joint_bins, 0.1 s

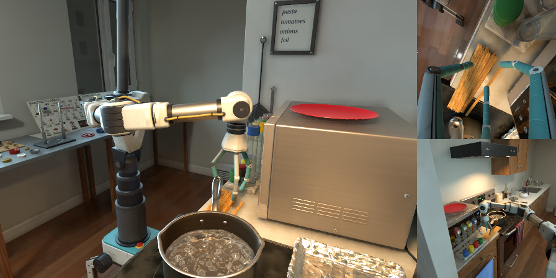R joints 105 37 -92 61 -87 99 -155, 677 -243 965, -2 -3 -100, 100 -1 -2, 74, tips 0 -43 199, 38 22 199, -38 22 199. Torso joints 278. Base. Camera 949 -994 1384, -41 86 -29, 90 44 2

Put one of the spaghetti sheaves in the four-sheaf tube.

128 128 128 128 128 129 126 107 128 128 128 128 128 128 128 128 128 128 128 128 128
